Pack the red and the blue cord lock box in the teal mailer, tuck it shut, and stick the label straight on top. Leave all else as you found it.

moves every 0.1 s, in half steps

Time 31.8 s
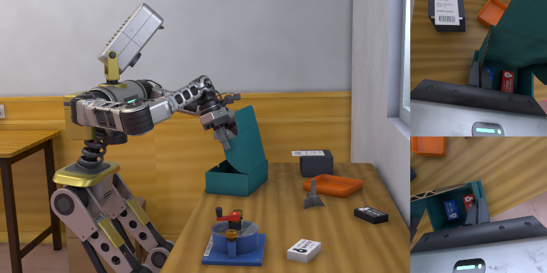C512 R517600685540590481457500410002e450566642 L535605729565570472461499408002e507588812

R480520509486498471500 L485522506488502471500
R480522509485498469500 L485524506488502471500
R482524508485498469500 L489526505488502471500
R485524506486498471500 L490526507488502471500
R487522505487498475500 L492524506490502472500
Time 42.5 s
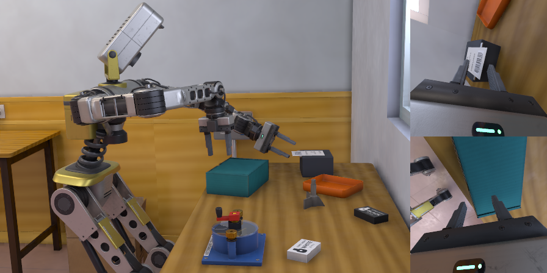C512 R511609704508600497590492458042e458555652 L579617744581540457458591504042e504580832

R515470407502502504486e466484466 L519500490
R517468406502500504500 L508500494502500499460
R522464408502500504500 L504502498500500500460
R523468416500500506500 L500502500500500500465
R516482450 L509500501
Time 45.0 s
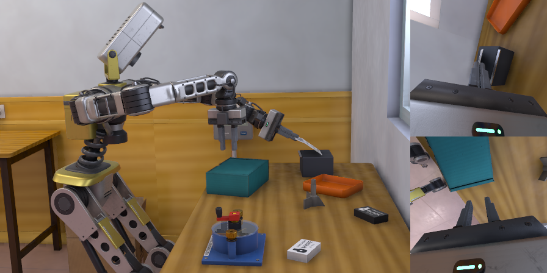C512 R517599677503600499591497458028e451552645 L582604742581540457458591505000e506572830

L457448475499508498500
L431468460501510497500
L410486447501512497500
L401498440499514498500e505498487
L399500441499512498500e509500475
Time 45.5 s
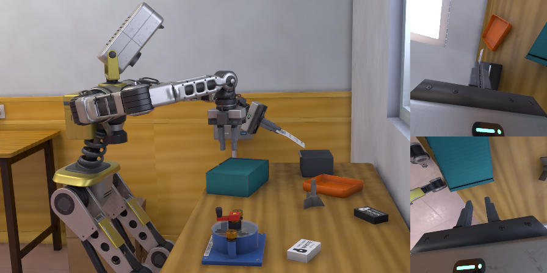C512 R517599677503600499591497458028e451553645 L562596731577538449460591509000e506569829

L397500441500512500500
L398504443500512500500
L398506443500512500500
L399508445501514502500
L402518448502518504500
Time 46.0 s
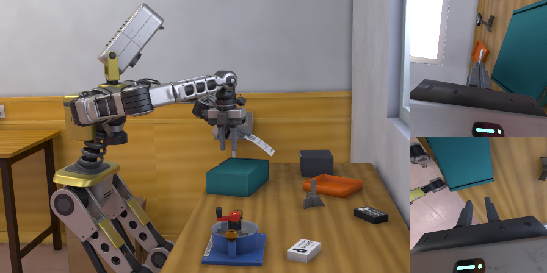C512 R517599677503600499591497458028e451553645 L533597715570539440462591514000e509572818

L416526455500522504500e503512466
L452518473499514503500
L483506492
hold
hold
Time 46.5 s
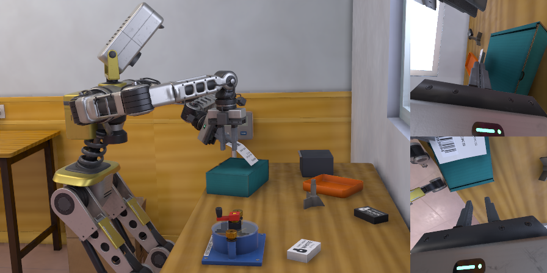C512 R517599677503600499591497458028e451553645 L521601709563540434461591518000e510574813

L501508502500502500500
L501516502
L495524504500502500500
L490526507
L486528508
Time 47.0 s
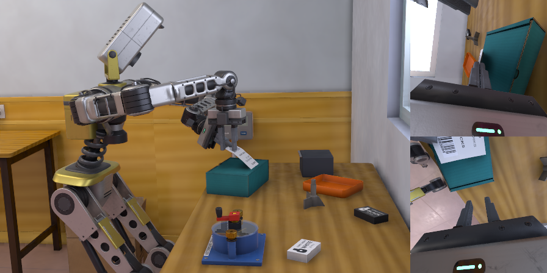C512 R517599677503600499591497458028e451553645 L520605710562540433462591518000e509577815

R502502504 L483528507
R510508519 L485528506
R522518541 L489528505
R532530565500502500500 L492530506
R540538583 L493526505
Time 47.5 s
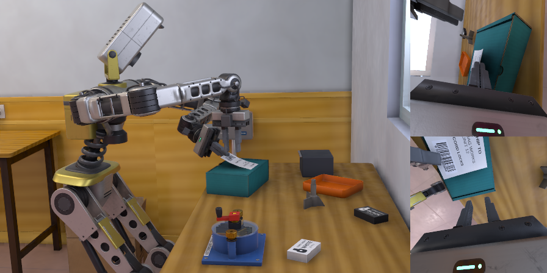C512 R521603685503600499591497458028e457554650 L517613711562540433462591518000e508583815

R543538586e552510567 L496520502
R539540577499500498500 L498514501
R529538557
R517540536 L500502500
R510540518
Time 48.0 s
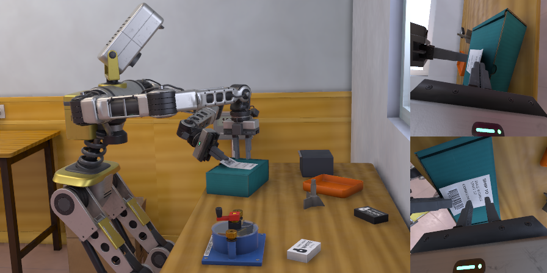C512 R530614704503600498590497458028e468559665 L516616712562540433462591518000e507585815

R502538506
R500530500
R500522500
hold
hold
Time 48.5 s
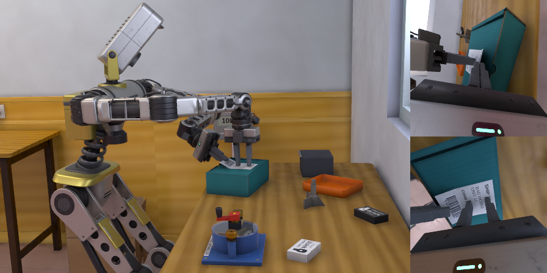C512 R530619704503600499590496457028e468562666 L516617712562540433461590518000e507586815

L500494500499500498514
L500492500
R502512499 L496494502
L493492505
L484494520e501490513
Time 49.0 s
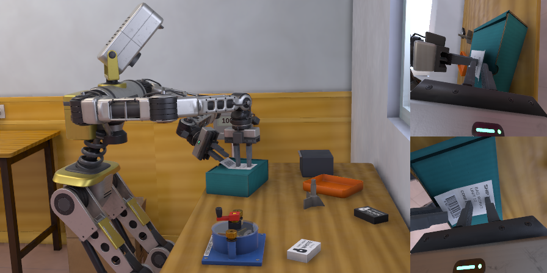C512 R530620704503600499590496457028e468562666 L515615712563539433462591518014e507585816

L474496531
L467496536
R500506500 L467496536501500502536
R498494501497500499500 L474498531
R494480502 L482500523500500500500
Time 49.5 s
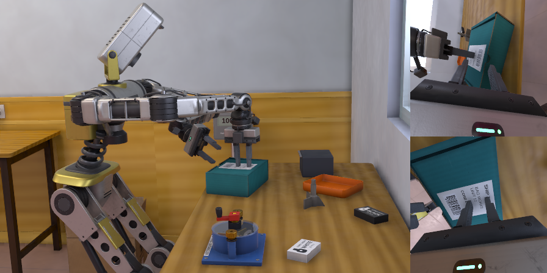C512 R530620705503600498590496457028e468562666 L507614721562540433461590518050e506585822

R480472509498500496500 L489498511
R465478515498500496500 L497498503
R463494516498500496500e487486479 L500500500
R468508516
R481522510
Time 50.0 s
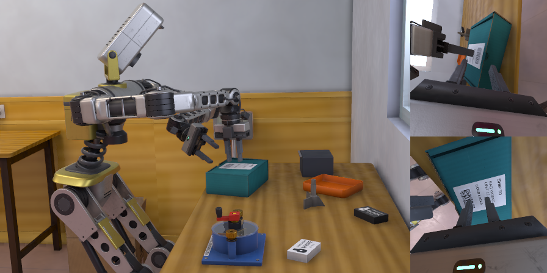C512 R522616708506600496590493458028e466559661 L506613723562540433462591518050e506585823

R493530503
R498526501
R500514500
R500512500
L500502500
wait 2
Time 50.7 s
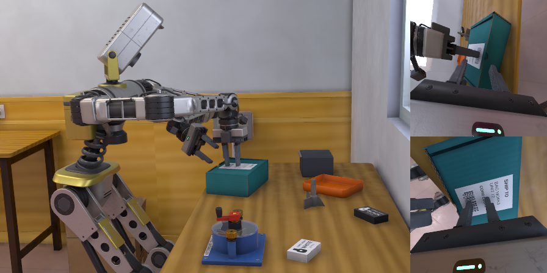C512 R521620709506600497590493458028e466561661 L506613723562540433462591518050e506585823

R500492500 L500486500
R498468496500500500532 L502468499
R490438487 L500450500
R480420474e479456476 L500440500e509458496
R474418463e472454469 L500448500e509458496
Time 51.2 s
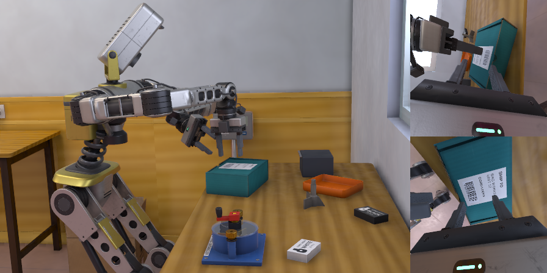C512 R519608706506600497590493457060e463555658 L506604723562540433462591518050e507579822

R472424460 L500462500e505470496
R478446468 L500480500e502488499
R485466480
R492484492
R497496499
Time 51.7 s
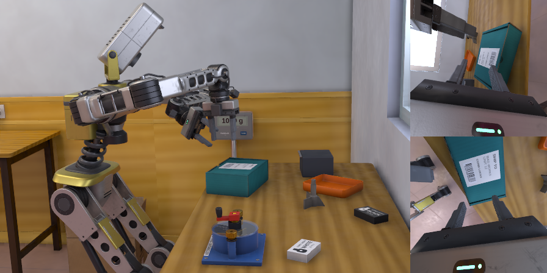C512 R514595699506600497590493458060e457549652 L506598723562540433462591518050e508575822

hold
hold
hold
hold
R500500500
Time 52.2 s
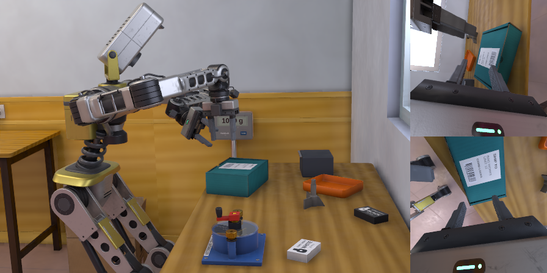C512 R514595699506600497590493458060e457549652 L506598723562540433462591518050e508575822

hold
hold
hold
hold
hold
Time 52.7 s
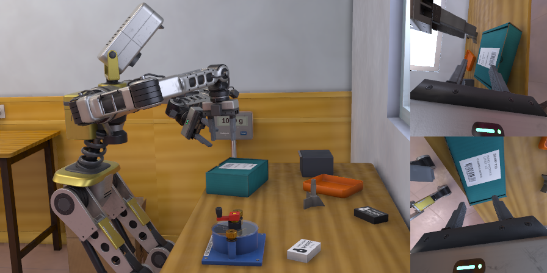C512 R514595698506600497590493458060e457549652 L506598723562540433462591518050e508575822

done
